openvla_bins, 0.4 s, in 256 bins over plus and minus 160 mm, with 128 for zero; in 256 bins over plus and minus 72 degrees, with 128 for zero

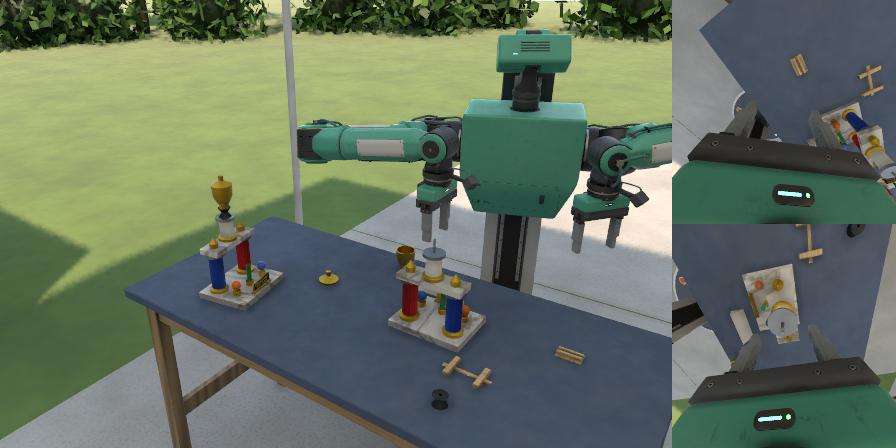R 235 15 1355, 3 91 41, -62 34 -71, 70. L 581 46 1295, 3 91 42, -97 13 -20, 78. Base. Camera 869, -3 -91 -42

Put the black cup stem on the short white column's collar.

124 147 80 128 126 127 121 128 128 128 128 128 128 180 128 128 128
